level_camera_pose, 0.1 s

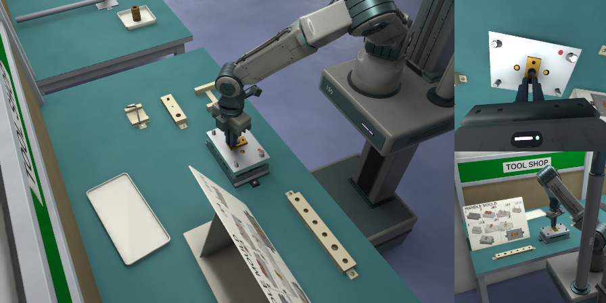R 2 851 795, -1 100 -1, 68 0 -73, 8. Base. Camera 943, -1 75 66, 100 1 0
R501713449499600499568500427008 B500500500

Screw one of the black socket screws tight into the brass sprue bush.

R501713449500600500555500417023
